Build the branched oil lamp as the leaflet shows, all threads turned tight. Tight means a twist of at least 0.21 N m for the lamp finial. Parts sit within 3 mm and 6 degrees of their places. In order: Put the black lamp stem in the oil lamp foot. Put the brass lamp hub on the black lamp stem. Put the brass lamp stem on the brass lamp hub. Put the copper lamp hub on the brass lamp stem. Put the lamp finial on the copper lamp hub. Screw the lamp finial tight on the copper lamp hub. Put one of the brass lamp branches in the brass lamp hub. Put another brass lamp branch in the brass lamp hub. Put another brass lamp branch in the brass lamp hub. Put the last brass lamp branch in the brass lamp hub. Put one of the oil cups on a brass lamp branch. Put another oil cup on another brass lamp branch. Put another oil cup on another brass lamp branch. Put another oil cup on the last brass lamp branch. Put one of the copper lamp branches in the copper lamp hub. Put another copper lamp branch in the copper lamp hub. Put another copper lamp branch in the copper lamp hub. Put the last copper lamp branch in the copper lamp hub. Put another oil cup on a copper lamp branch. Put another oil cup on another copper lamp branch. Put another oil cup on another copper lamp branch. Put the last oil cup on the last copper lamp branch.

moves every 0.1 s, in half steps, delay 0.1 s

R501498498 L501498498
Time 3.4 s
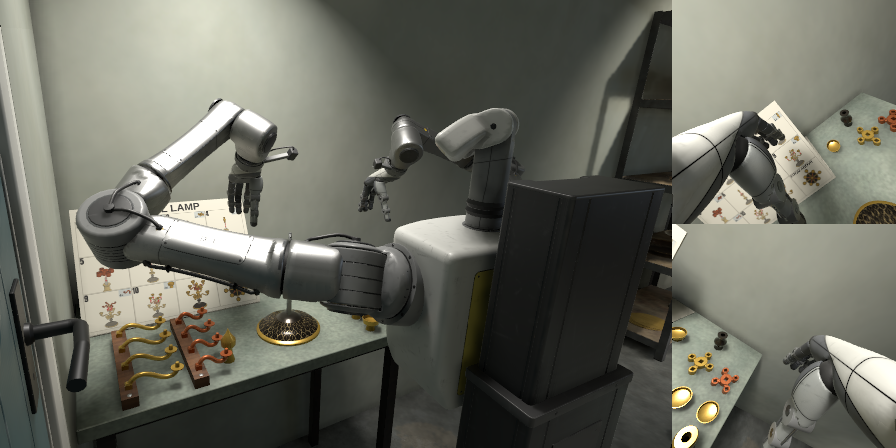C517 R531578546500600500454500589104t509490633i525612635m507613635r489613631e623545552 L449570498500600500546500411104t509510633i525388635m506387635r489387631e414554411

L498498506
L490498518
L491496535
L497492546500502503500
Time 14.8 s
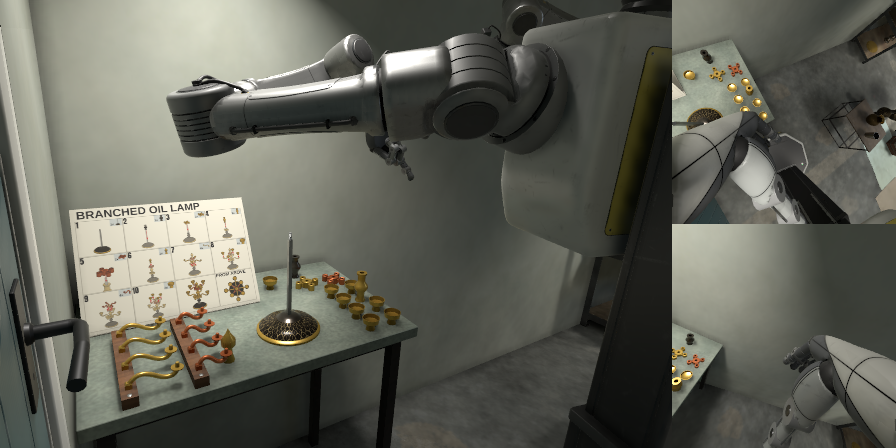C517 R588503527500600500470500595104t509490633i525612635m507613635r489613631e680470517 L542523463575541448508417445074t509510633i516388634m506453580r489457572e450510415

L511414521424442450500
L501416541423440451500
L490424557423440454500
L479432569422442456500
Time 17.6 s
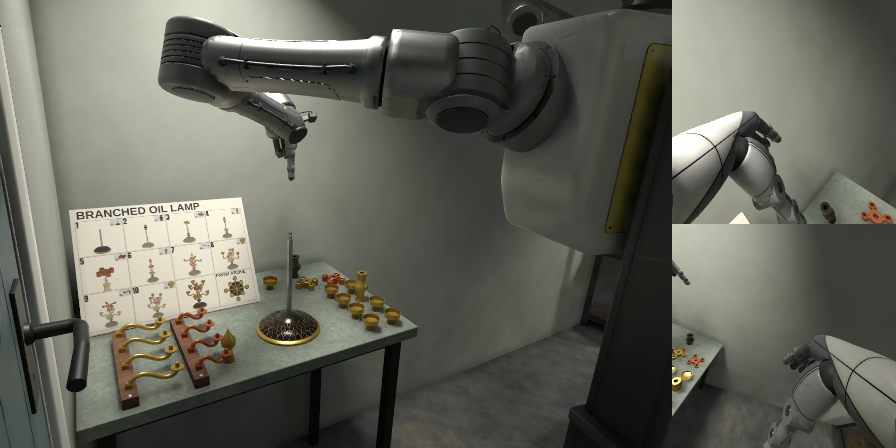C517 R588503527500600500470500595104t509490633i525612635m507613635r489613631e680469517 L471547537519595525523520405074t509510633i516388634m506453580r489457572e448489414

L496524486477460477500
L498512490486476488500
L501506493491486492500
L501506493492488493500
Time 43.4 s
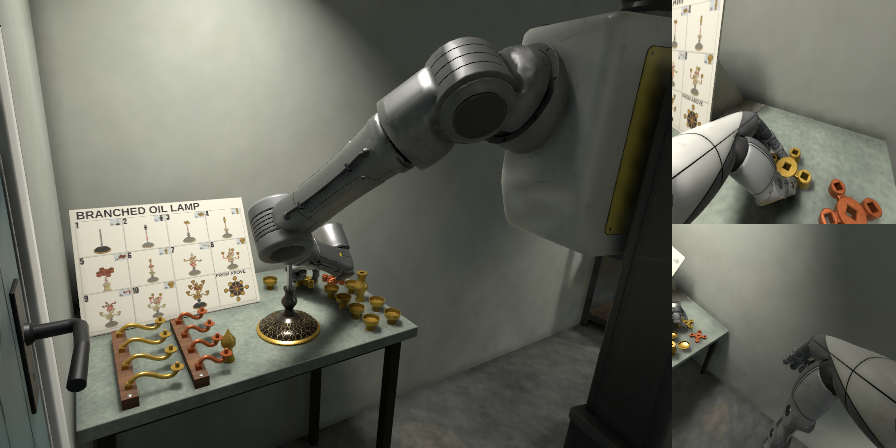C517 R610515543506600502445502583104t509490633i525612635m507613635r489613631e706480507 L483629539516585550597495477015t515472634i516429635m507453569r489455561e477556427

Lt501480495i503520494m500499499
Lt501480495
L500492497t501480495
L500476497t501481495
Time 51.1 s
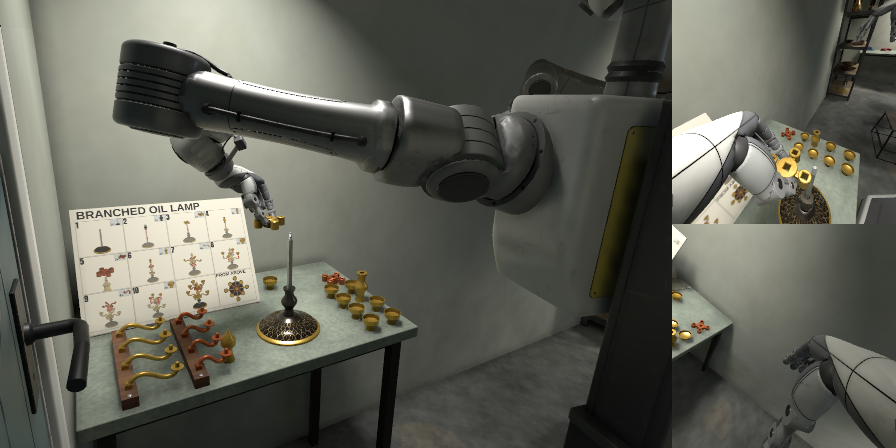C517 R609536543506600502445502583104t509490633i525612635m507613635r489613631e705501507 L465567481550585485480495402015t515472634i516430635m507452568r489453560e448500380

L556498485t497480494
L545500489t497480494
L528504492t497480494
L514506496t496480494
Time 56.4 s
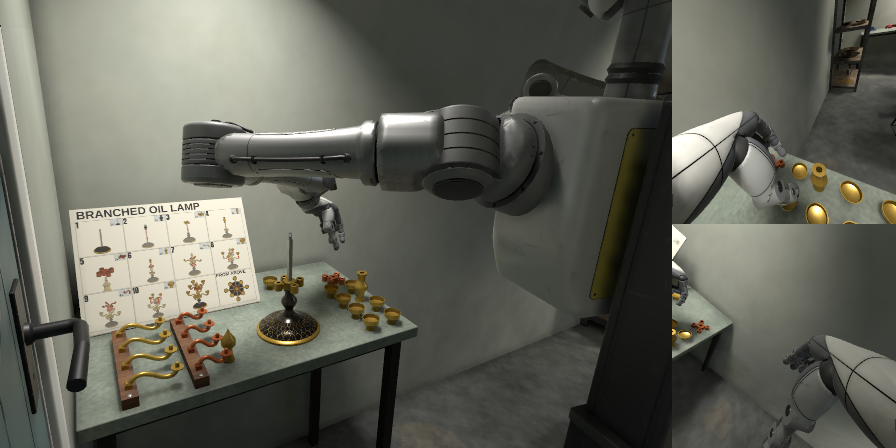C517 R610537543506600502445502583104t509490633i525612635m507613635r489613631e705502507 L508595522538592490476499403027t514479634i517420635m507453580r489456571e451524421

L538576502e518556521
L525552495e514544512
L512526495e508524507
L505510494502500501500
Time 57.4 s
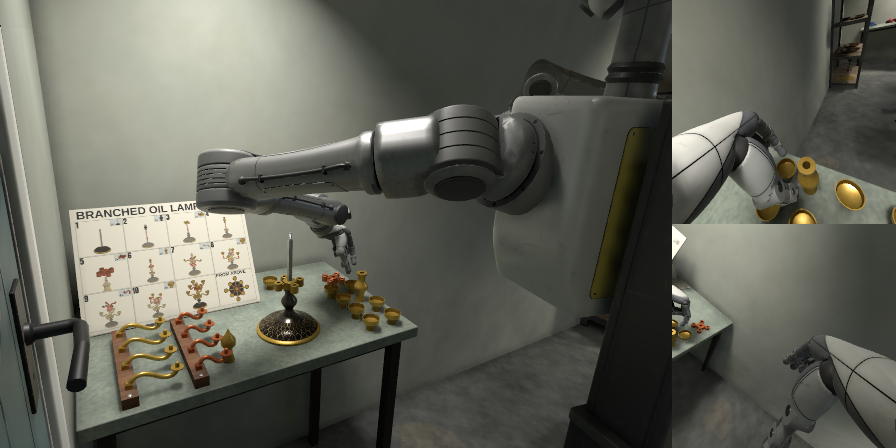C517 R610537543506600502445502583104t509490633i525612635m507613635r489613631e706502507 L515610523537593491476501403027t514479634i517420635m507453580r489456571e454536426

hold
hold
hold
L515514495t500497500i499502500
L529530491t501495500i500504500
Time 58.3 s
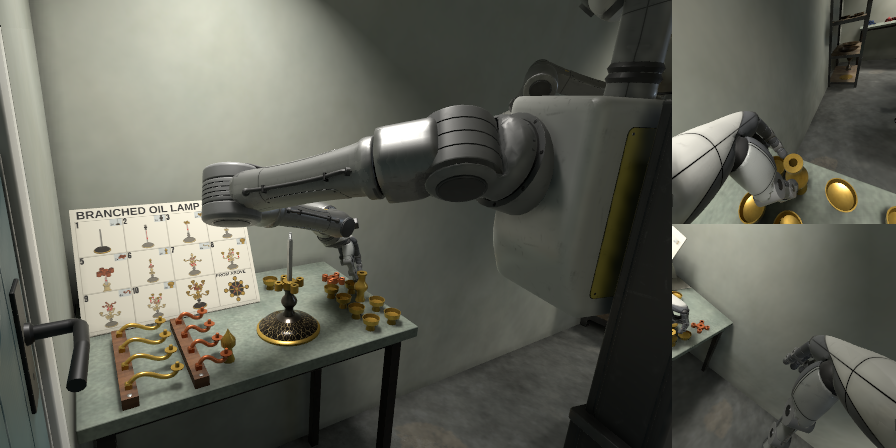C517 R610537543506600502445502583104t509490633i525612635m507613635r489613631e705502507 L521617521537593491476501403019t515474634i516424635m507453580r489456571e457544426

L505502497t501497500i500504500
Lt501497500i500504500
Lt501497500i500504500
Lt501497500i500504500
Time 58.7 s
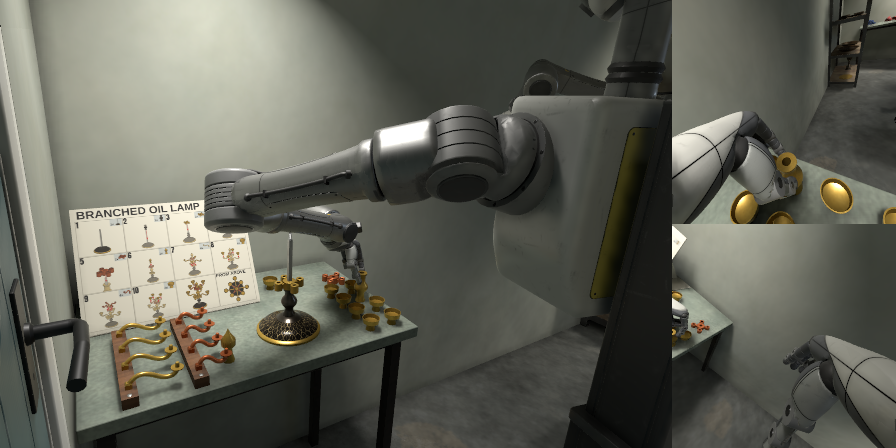C517 R610537543506600502445502583104t509490633i525612635m507613635r489613631e705502507 L522618521537593491476501403014t515471634i517428635m507453580r489456571e457545426

Lt500497500i500504500
Lt500497500i500505500
Lt500497500i500505500
Lt500499500i500503499
Lt500493498i501508497m500500498r500500498
Lt501487496i502514495m500500496r500500497
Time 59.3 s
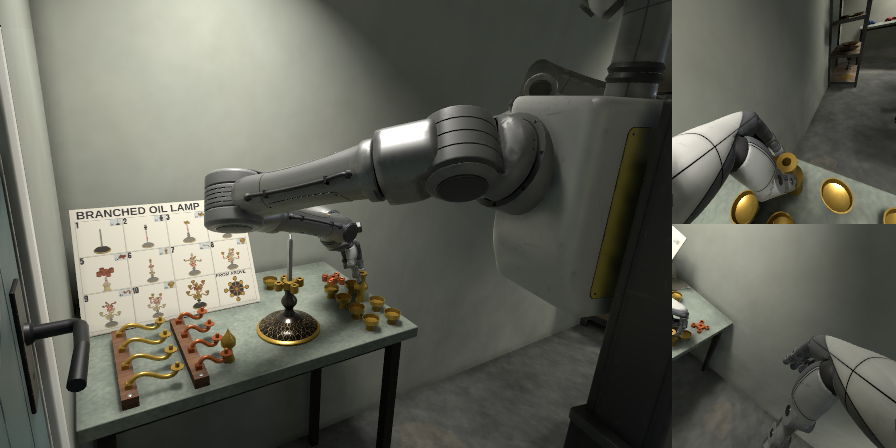C517 R610537543506600502445502583104t509490633i525612635m507613635r489613631e705502507 L522618521537593492476501403009t515468634i516433636m507453580r489456571e457545426

L500496497t501485495i502515495r500500497
L500490497t501485495m500500497r500500497
L501480498t501485496m500500497r500500497
L501474498t501486496m500500497r500500497
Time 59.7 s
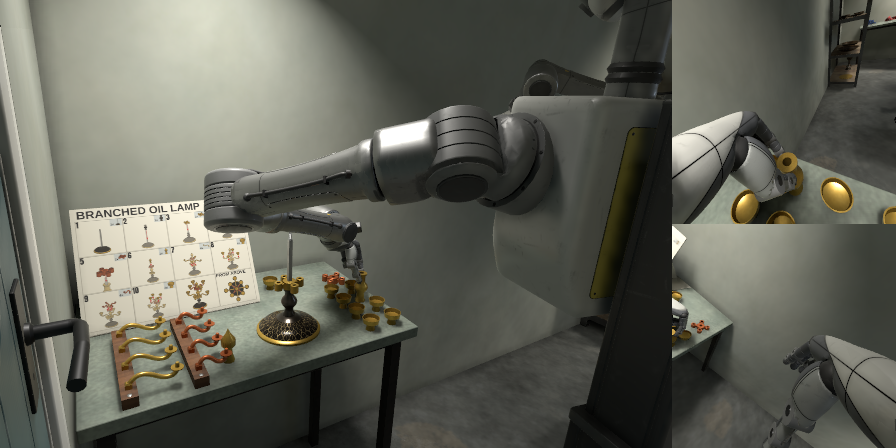C517 R610537543506600502445502583104t509490633i525612635m507613635r489613631e705502507 L522618521537593491476501403007t516466634i517434635m507453576r489456568e457545426

L503480497t501486496m500500497r500499497
L501488498t501486496m500500497r500499497
Lt501486496m500500497r500499497
Lt501486496m500500497r500499497
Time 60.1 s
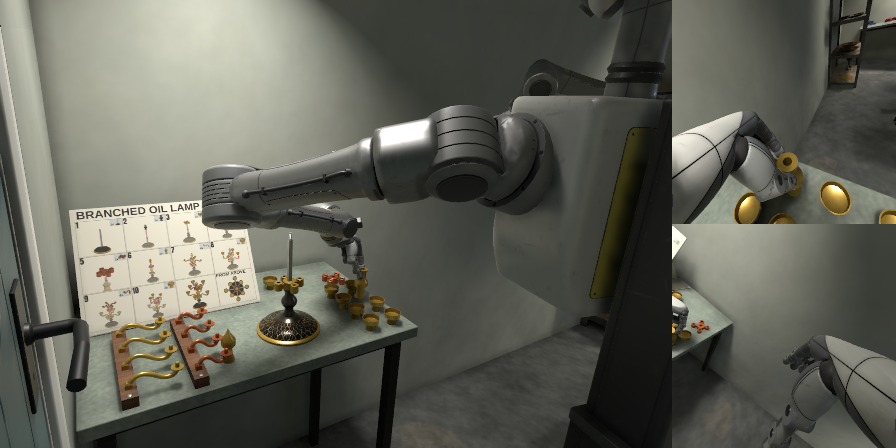C517 R610536543506600502445502583104t509490633i525612635m507613635r489613631e706502507 L522615521537593491476501403007t516466634i517434635m507452573r489456564e456543426

L500492497t501486496m500500497
L494474489t501486496m500499497r500499498
L483454480t501485496r500499499
L461432463t501485496
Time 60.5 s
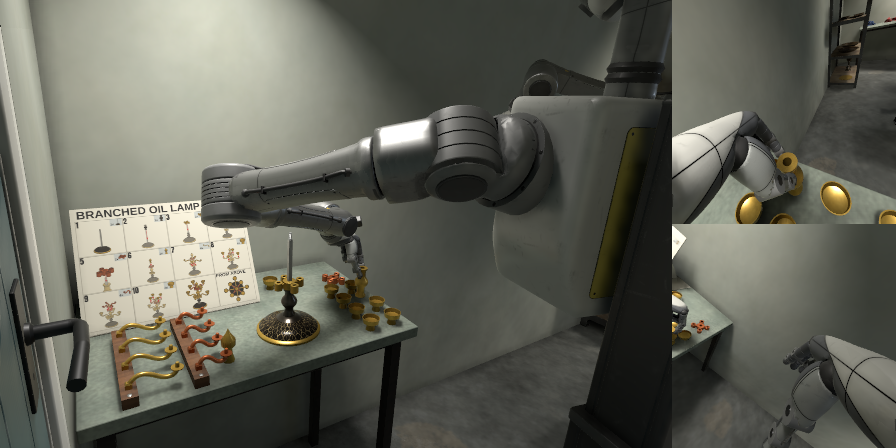C517 R610537543506600502445502583104t509490633i525612635m507613635r489613631e705502507 L521612520537593492476501403007t516466634i517434635m508452569r489454560e455540424

L441418446t501486496
L428412434500506500500t501486496
L420410430498512499500t501486496
L416410435497520500500t501486495
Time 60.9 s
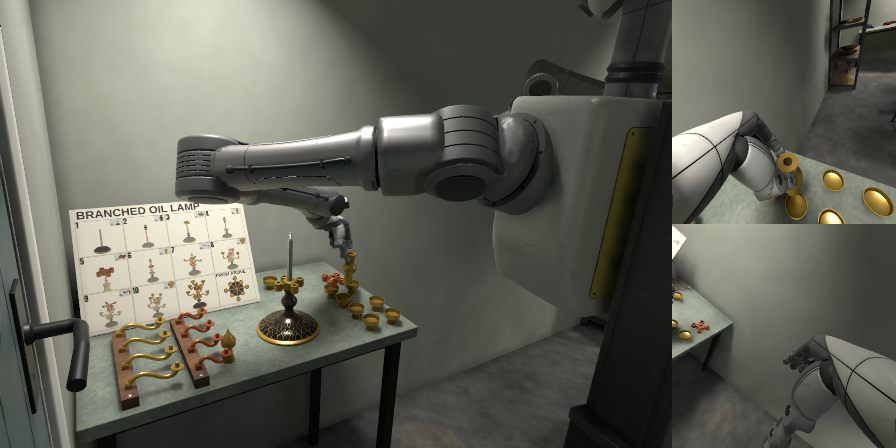C517 R610537543506600502445502583104t509490633i525612635m507613635r489613631e706502507 L511599511536593492475501403007t516466634i517434635m508451568r489454560e449527414

L416408438496528502500t501486495
L414404441493538502500t501486495
L410396442492546503500t501486496
L410388451493556502500t501486496
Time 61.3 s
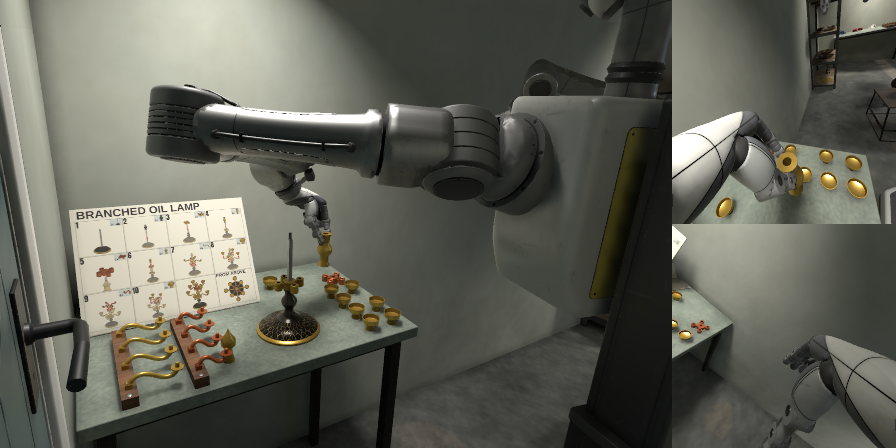C517 R610537543506600502445502583104t509490633i525612635m507613635r489613631e705502507 L493581498533593484458499409007t516466634i517434635m508451568r489454560e446511401

L415384460496564499500t501486496e505478528
L430394476498568493500t501486496e508492555
L448412489499566492500t500486496e511502576
L474448493499554492500t500486496
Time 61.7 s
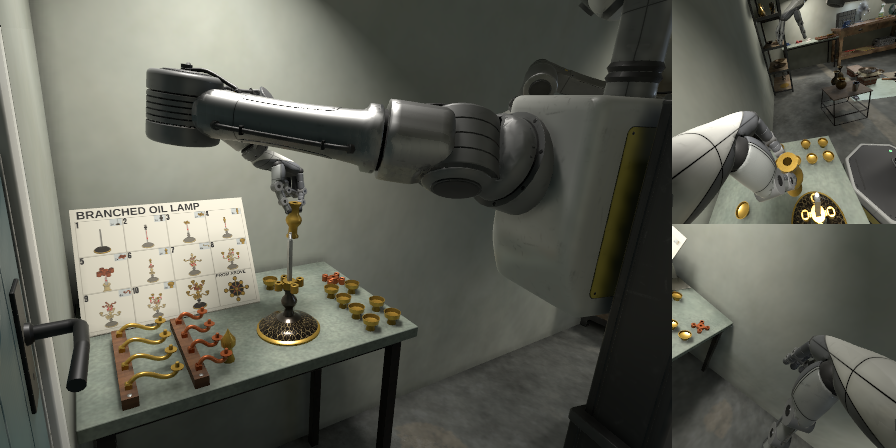C517 R609536543506600502445502583104t509490633i525612635m507613635r489613631e705502507 L474558489523593470422499438008t516466634i517434635m508451568r489454560e447506406

L495476493498540496500t500485496
L505494491t500485496
L505496494497508500500t500485496
Lt500486496
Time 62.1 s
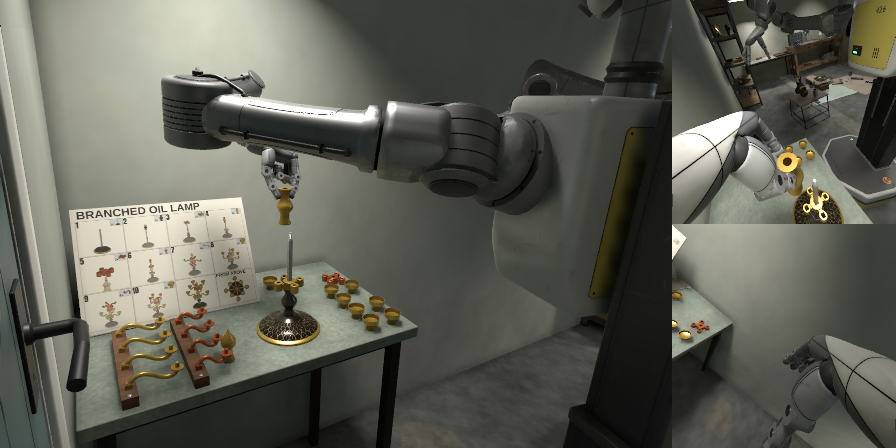C517 R609537543506600502445502583104t509490633i525612635m507613635r489613631e705502507 L472553488518592465410501457007t516466634i517434635m508451568r489454560e448507411

Lt500485495
L501498498500500500500t500485495
Lt500485495
L508496488t500486496
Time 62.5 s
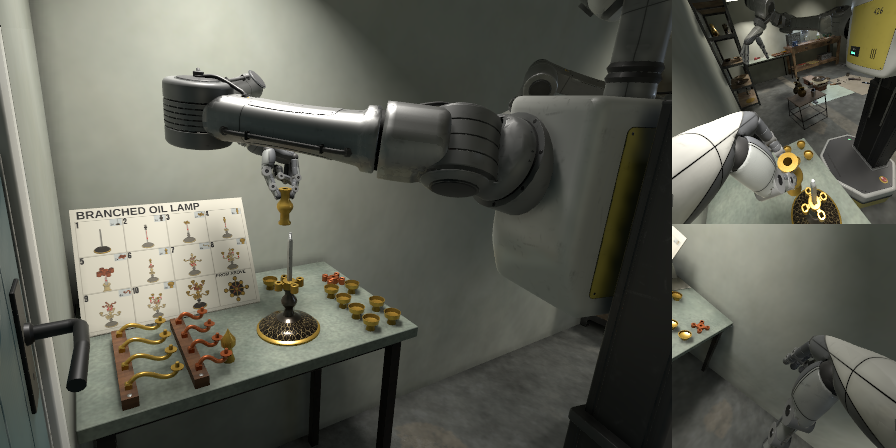C517 R609537543506600502445502583104t509490633i525612635m507613635r489613631e706502507 L472554488518592464409501458007t516466634i517434635m508451568r489454560e448507412

L517496472t500486496
L521498460t500486496
L520500459t500486496
L515502471t500486496
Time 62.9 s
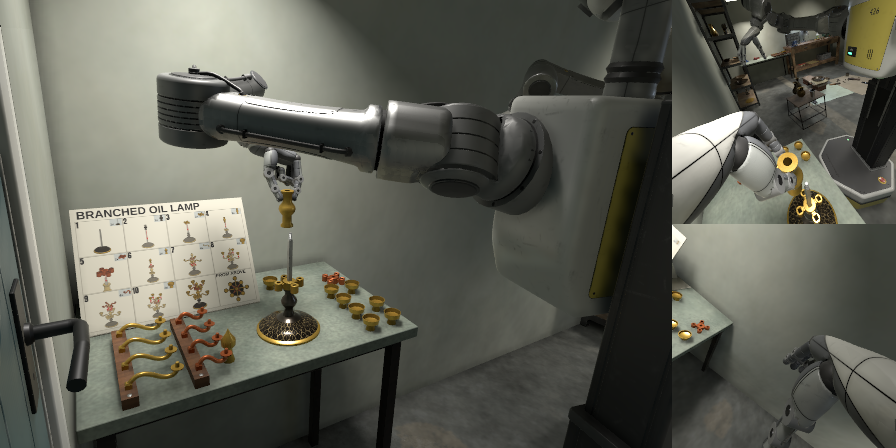C517 R609537543506600502445502583104t509490633i525612635m507613635r489613631e706502507 L474554484517592464409501458007t516466634i517434635m508451568r489454560e447506407

L510504482500502500500t500485495
L507504492t500485495
L504508498t500485495
L501508498t500486496i503515495
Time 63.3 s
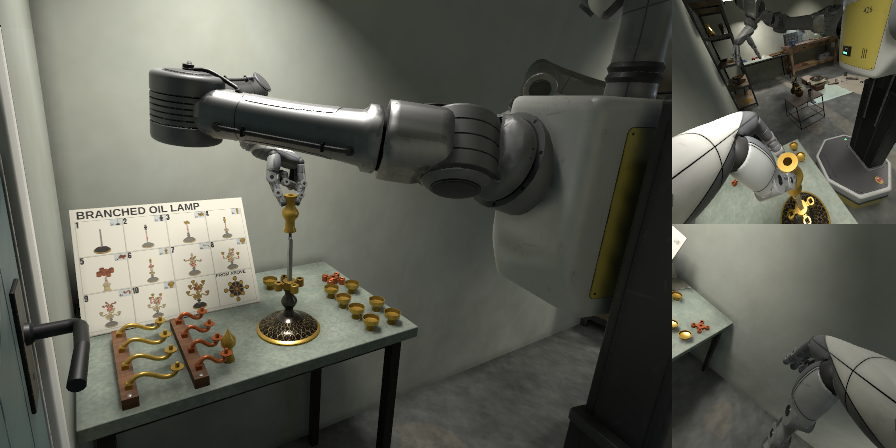C517 R609537543506600502445502583104t509490633i525612635m507613635r489613631e705502507 L476555479517592465409501459007t516466634i517434635m508451568r489454560e447505403

L503508497t500486496
Lt500486496
Lt500486496i502515495
Lt500485496
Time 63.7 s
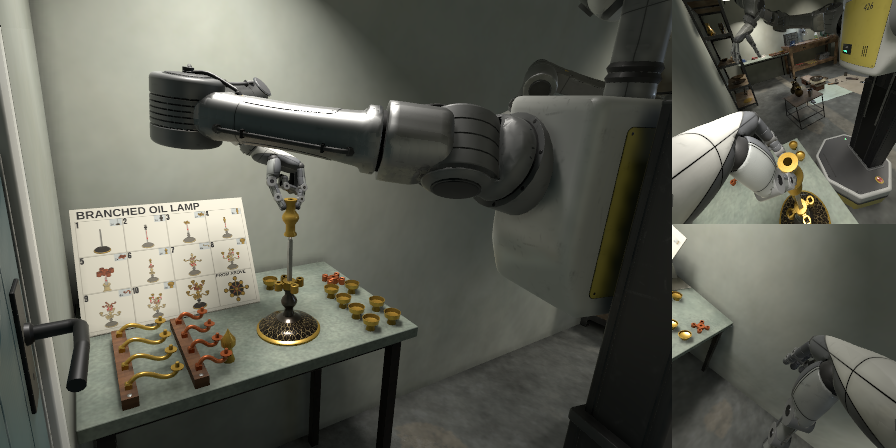C517 R609537543506600502445502583104t509490633i525612635m507613635r489613631e705502507 L476558479517592464409501459007t516466634i518434635m508451568r489454560e447506403

Lt500485496
Lt500485495
L501500498t500485495
L501508498499500502500t500485495
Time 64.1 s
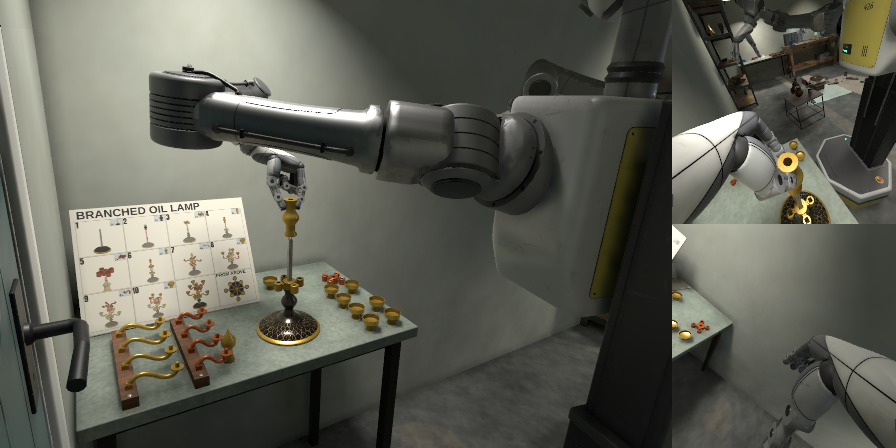C517 R610537543506600502445502583104t509490633i525612635m507613635r489613631e705502507 L476557479517592464409501459007t516466634i517434635m508451568r489454560e447506403

L503520500t500486496
L503534500497500500500t500486496
L501550498t500486496
L501564498497500500500t500485495e501526517
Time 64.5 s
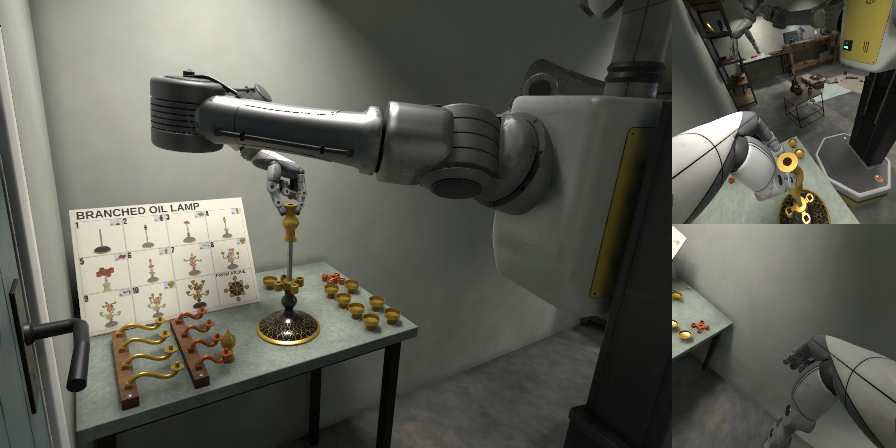C517 R610536543506600502445502583104t509490633i525612635m507613635r489613631e705502507 L476562480517592463409500459007t516466634i517434635m508451568r489454560e447508404

L501574498t500485495e501530517
L501582498t500485495e500536518
L503576497t500486496
L501556498t500486496
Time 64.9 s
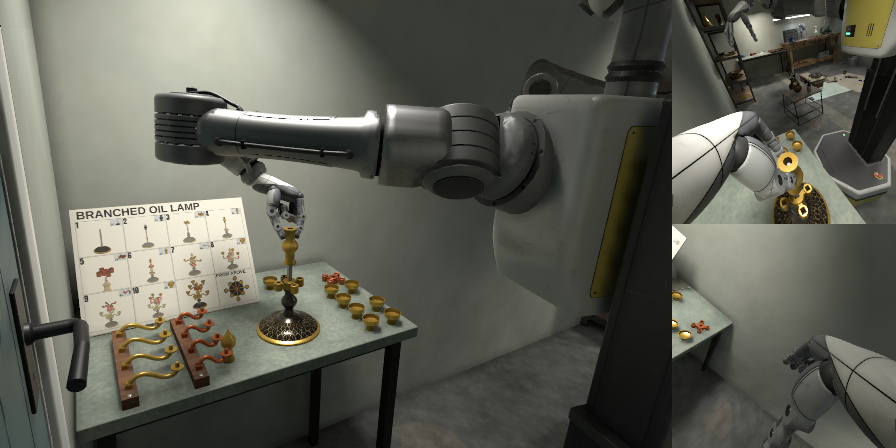C517 R610536543506600502445502583104t509490633i525612635m507613635r489613631e706501507 L476577479517591462409500459007t516466634i517434635m508451568r489454560e447514407

L503530500t500486496
L503512500t500486496
L501502498t500485495
Lt500485495
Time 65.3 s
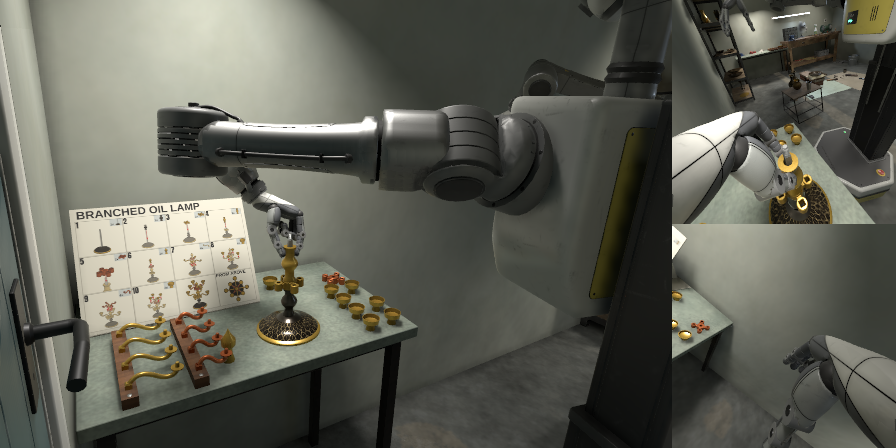C517 R609536543506600502445502583104t509490633i525612635m507613635r489613631e705502507 L476586480517591462409500459007t516466634i517434635m508451568r489454560e447518408

Lt500485495
Lt500486496
Lt500486496
L503500497t500493498i501507498
L503498497t500499500i500501500
Lt500501500i500499500
L501498498
L498500509t500501500i500499500
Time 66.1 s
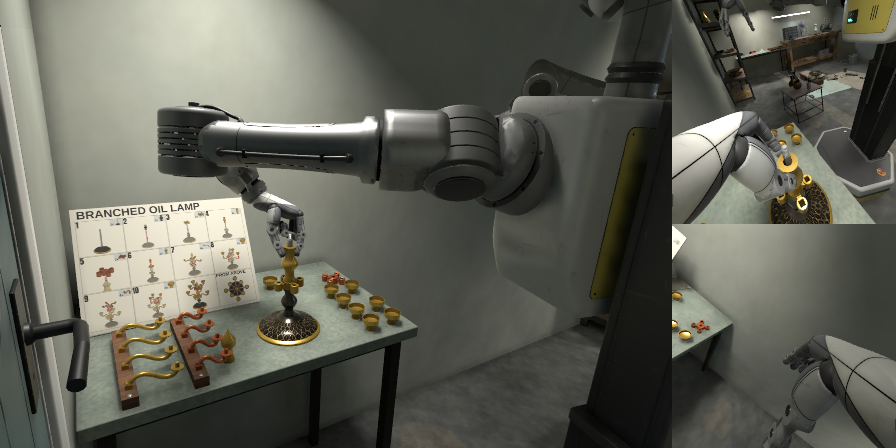C517 R610537543506600502445502583104t509490633i525612635m507613635r489613631e705502507 L476586479517591462409500459009t516468634i517433636m508451568r489454560e447518407

L493504526i500499500
L501512551503488500500t500504500i500495500m500500501
L518520577506468502500t499508500i500491500m500500502r500502505
L537526591513450509500t498511500i499488500m499502508e506514521
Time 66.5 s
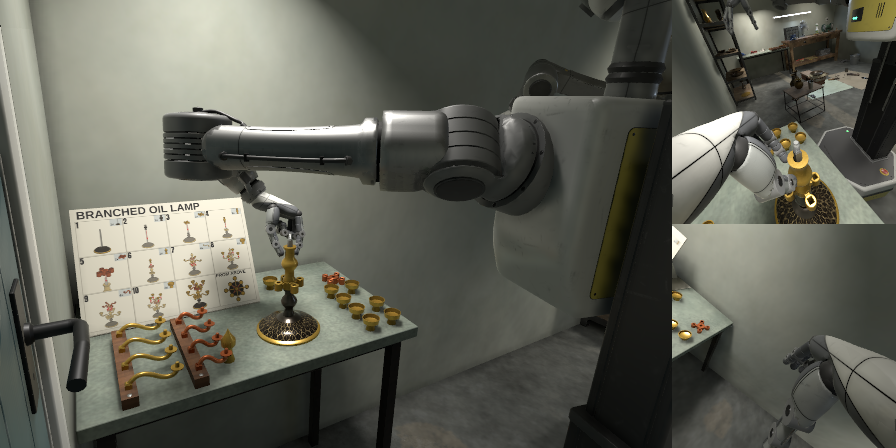C517 R610536543506600502445502583104t509490633i525612635m507613635r489613631e705502507 L475587485518591463410500456012t515469634i517431636m508451568r489454560e448521412

L550532597521438516500t498511500i499488500m499502508r500501506e502504504
L556532591525434520500t499507500m499501508r500501506e498496493
L552530580524436518500m500500505r500501506e500496503
L544522565519448514500i500499500
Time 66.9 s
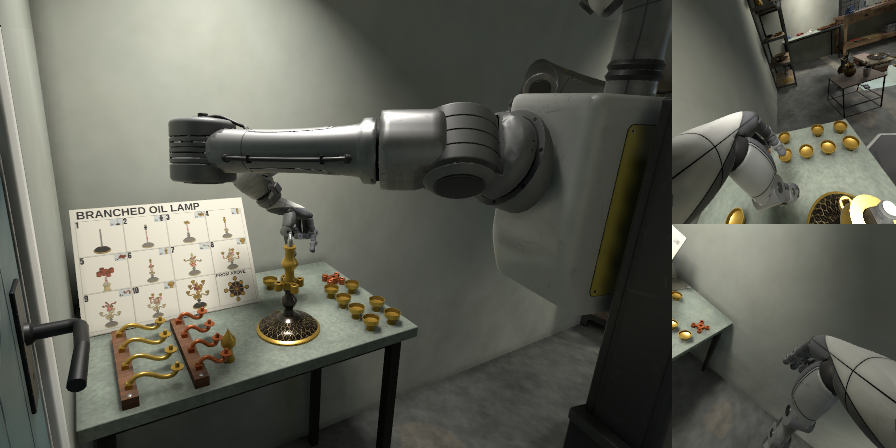C517 R610537543506600502445502583104t509490633i525612635m507613635r489613631e706501507 L483594505520596480434499425030t513481634i516417636m507454577r489456567e449522414

L532514549515462510500
L522512533509472508500m500500501
L517508523506480505500
L512504513504486501500
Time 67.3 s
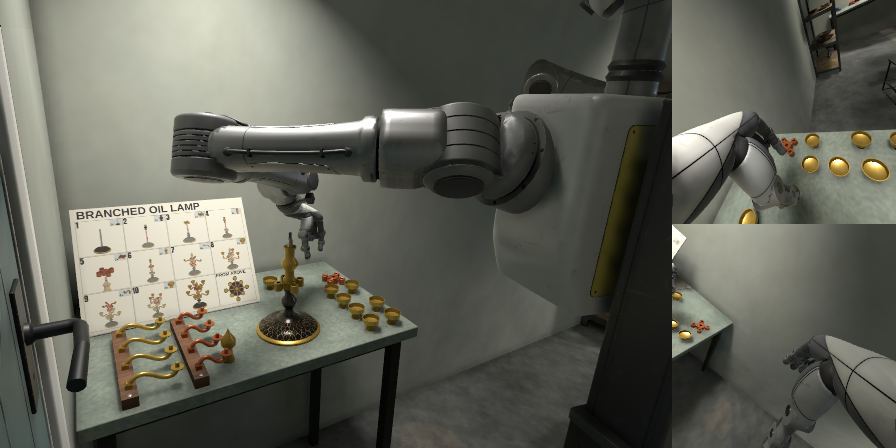C517 R610537543506600502445502583104t509490633i525612635m507613635r489613631e706501507 L490598517516599494458501409031t513482634i516416636m507453580r489457571e449522416

L506500505
L503498500
L501498498502500501500
hold
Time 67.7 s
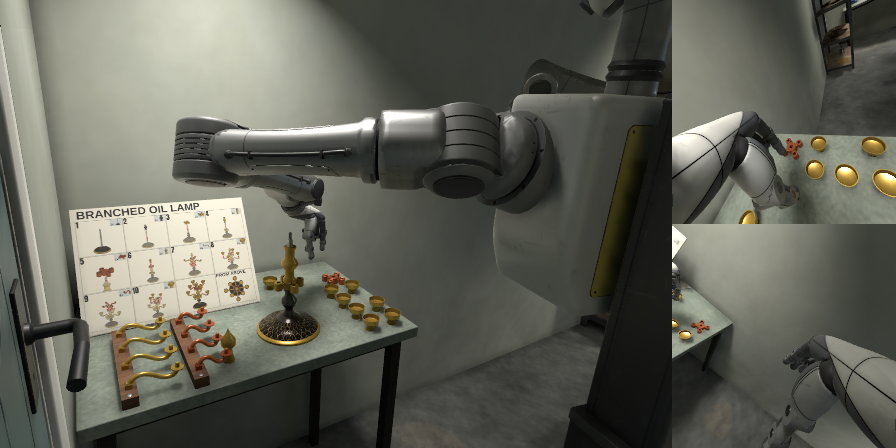C517 R610536543506600502445502583104t509490633i525612635m507613635r489613631e706501507 L491599519516599497464503407031t513482634i516416636m507453580r489457571e449523416

hold
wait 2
R501494498 Le502498507
R501488498
R501480498e496486502 L501498498e505492510
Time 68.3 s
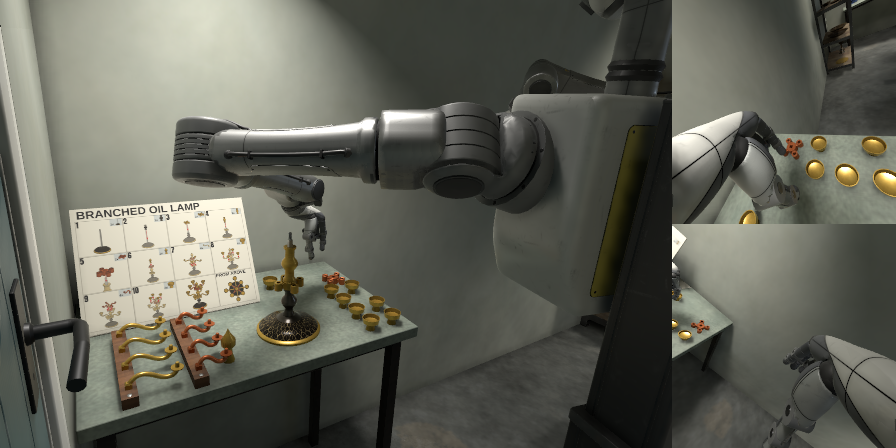C517 R610536543506600502445502583104t509490633i525612635m507613635r489613631e706501507 L491599519515599497464503407031t513482634i516416636m507453580r489457571e449523416

R501476496e497478503 L503500497e504490511
R501470496e497472503 Le505488512
R503468497e497470503 L503502497e504490511
R501462498e497466503 Le506488511
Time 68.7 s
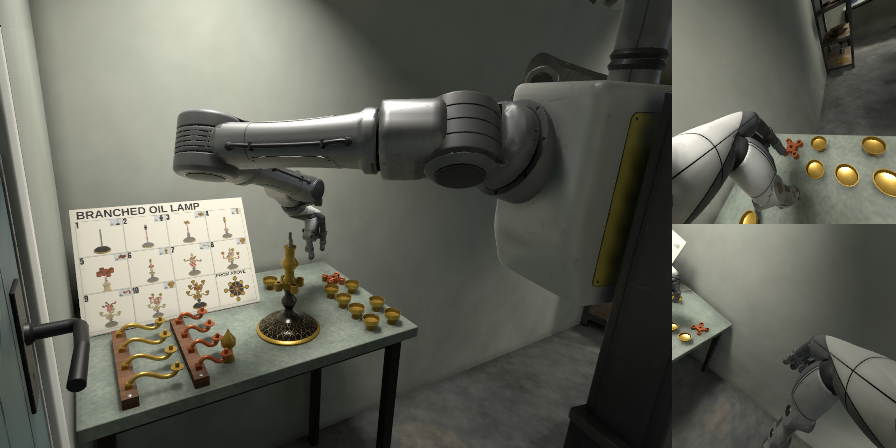C517 R610531543506600502445502583104t509490633i525612635m507613635r489613631e706495507 L491599519515599497464503407031t513482634i516416636m507453580r489457571e450520417

R501460498e497464503 Le506486511
R501456498e497460503 Le508484512
R503456497e497458503 Le508486512
R501454498e496456502 Le509484511
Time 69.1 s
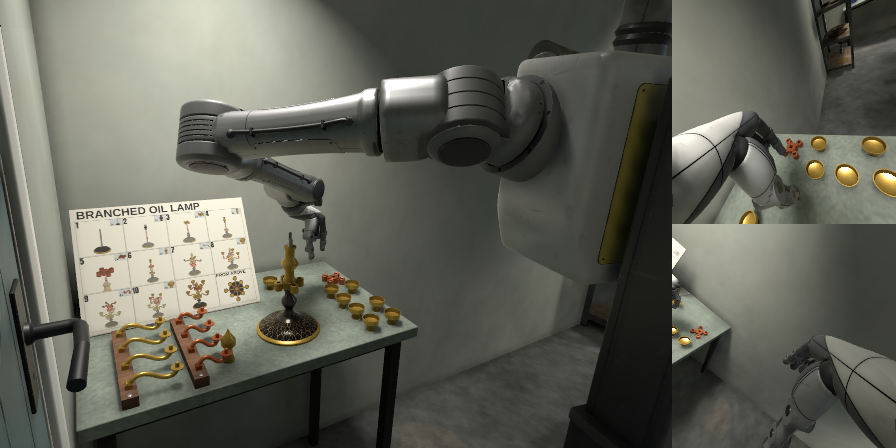C517 R610524543506600502445502583104t509490633i525612635m507613635r489613631e706489507 L491599519515599497464503407031t513482634i516416636m507453580r489457571e451517418

R501452498e496456502 Le509484511
R501452498e496458502 Le509484511
R501454496e496460502 Le509486511
R501456496e495462503 Le509486511
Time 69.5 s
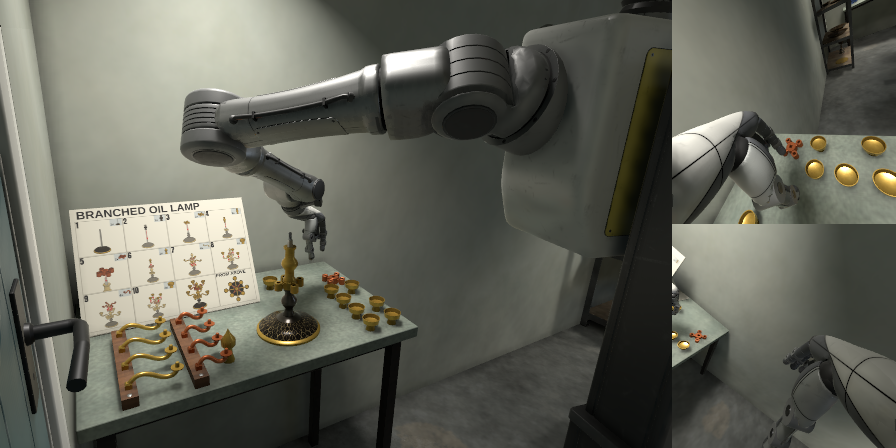C517 R610514543506600502445502583104t509490633i525612635m507613635r489613631e706479507 L491599519516599497464503407031t513482634i516416636m507453580r489457571e452513420

R501458498e496464505 Le509486511
R501460498e497464503 Le511486512
R501464498e497466503 L503498497e511486512
R503470497e497470503 Le509488511
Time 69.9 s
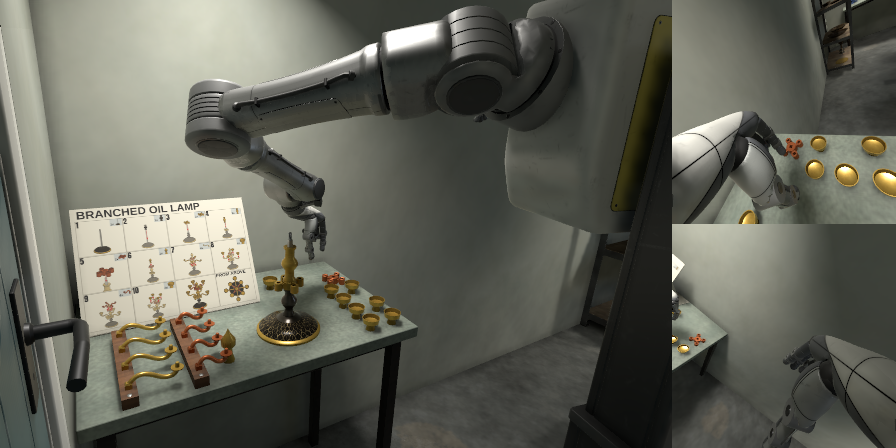C517 R610506543506600502445502583104t509490633i525612635m507613635r489613631e705471507 L491599519516599497464503407031t513482634i516416636m507453580r489457571e454510421

R503474497e497478503 Le508492509
R503480497e497484503 Le506494508
R500486497e497490503 L500496497
R500492497
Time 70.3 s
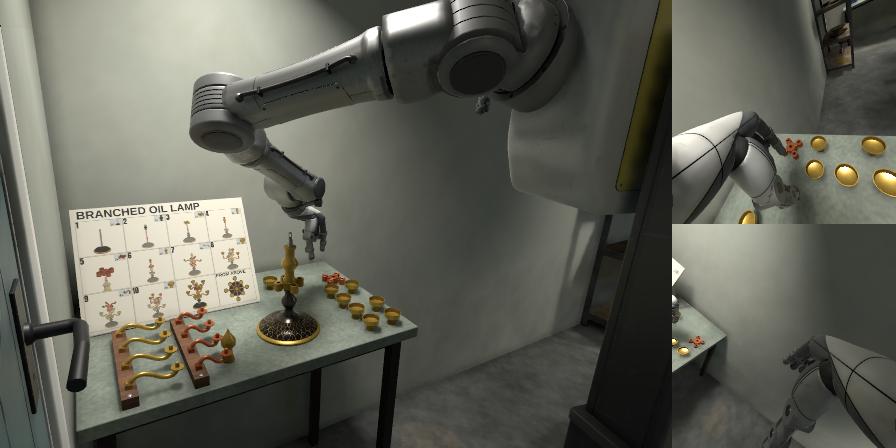C517 R610501543506600502445502583104t509490633i525612635m507613635r489613631e706465507 L491599519515599497464503407031t513482634i516416636m507453580r489457571e455507422

hold
hold
R501496498
hold
hold
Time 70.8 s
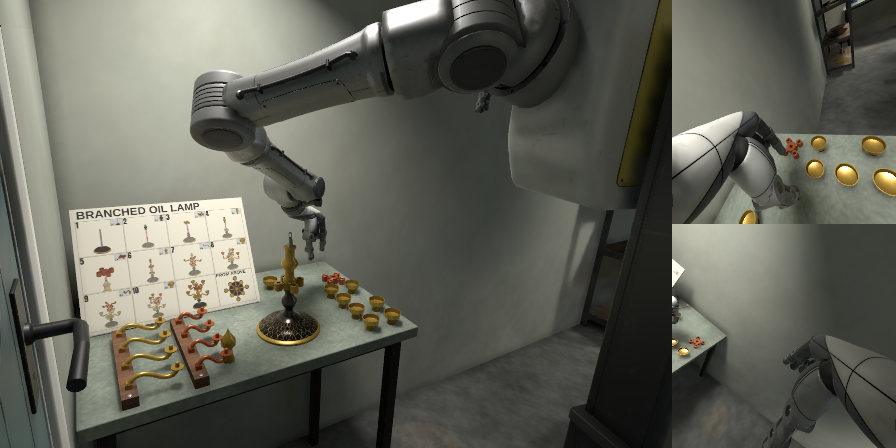C517 R610500543506600502445502583104t509490633i525612635m507613635r489613631e706465507 L491599519515599497464503407031t513482634i516416636m507453580r489457571e455507422

L503496500500498500500
L505496504500496500500
L508498507499494502500
L508500507500492503500
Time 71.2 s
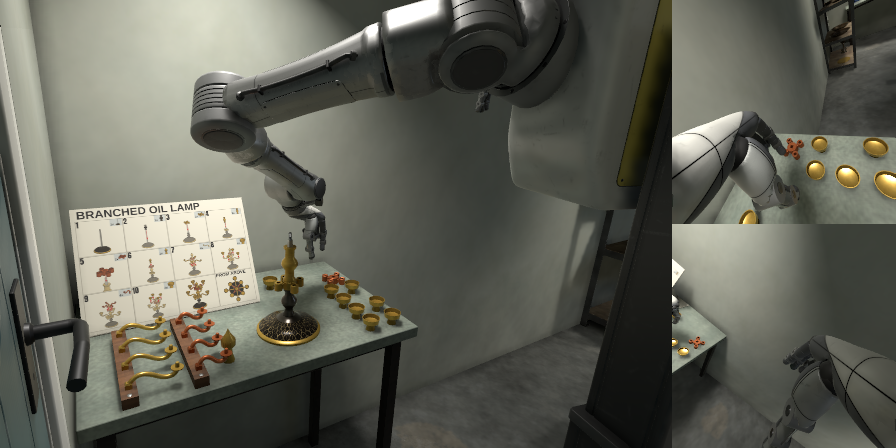C517 R610500543506600502445502583104t509490633i525612635m507613635r489613631e706465507 L491599519516599497466503406031t513482634i516416636m507453580r489457571e455507422

L510506516499486502500
L515516532500474500500
L518530564495450496500
L522550594492422488500
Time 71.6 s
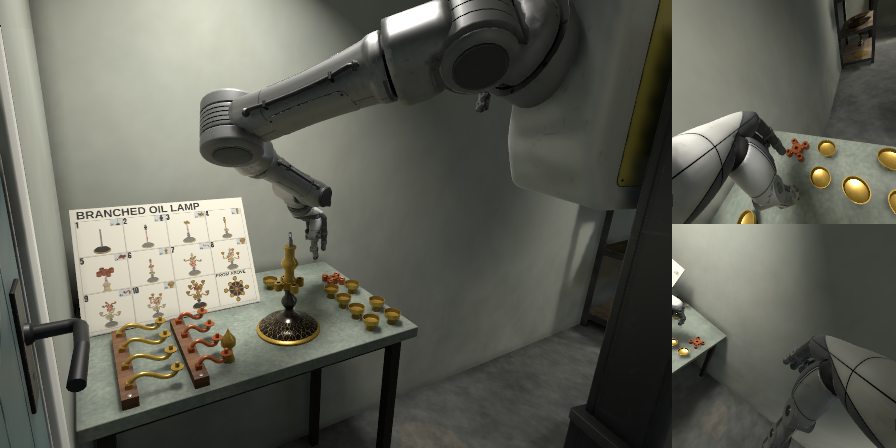C517 R610500543506600502445502583104t509490633i525612635m507613635r489613631e706465507 L493601525515599498479501402031t513482634i516416636m507453580r489457571e458514423

L518568604492412485500
L513580588495418490500
L510574559497440497500
L509558529500468503500
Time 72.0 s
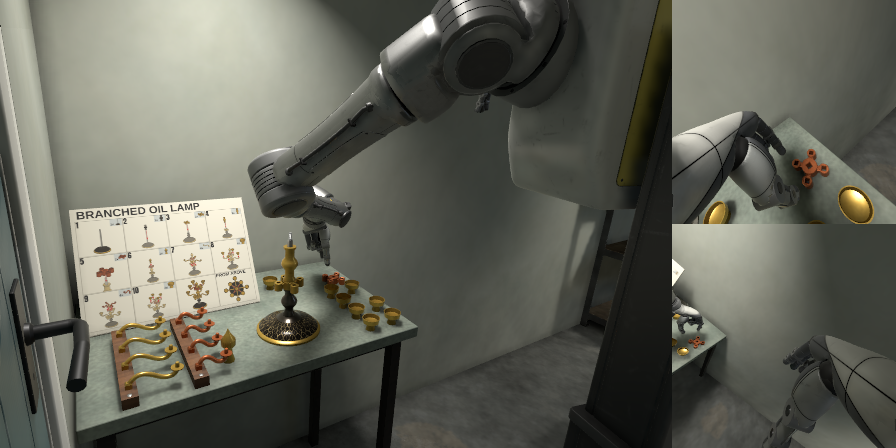C517 R610500543506600502445502583104t509490633i525612635m507613635r489613631e705465507 L496615544525597503534494406031t513482634i516416636m507453580r489457571e477537433

L505536507
L501516498
hold
L500498500500498500500
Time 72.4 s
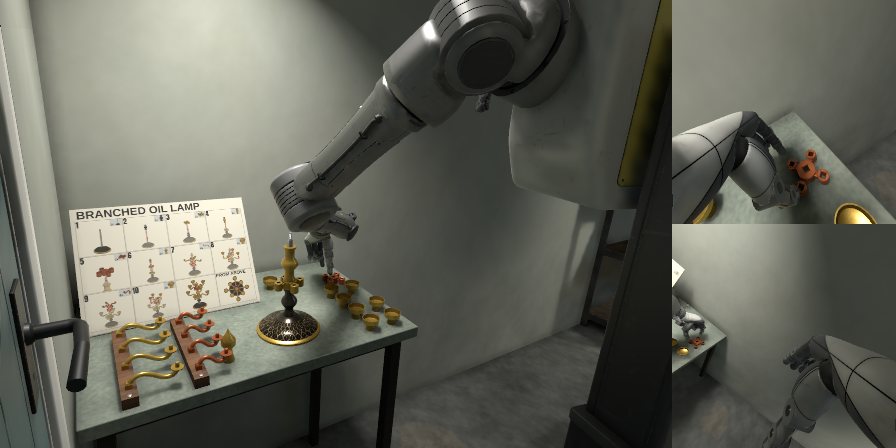C517 R610500543506600502445502583104t509490633i525612635m507613635r489613631e706465507 L497622547523597505542495409031t513482634i516416636m507453580r489457571e487544436

hold
Li500501500
L507508501t500497500i500504500
L517528505t501495500i500505500
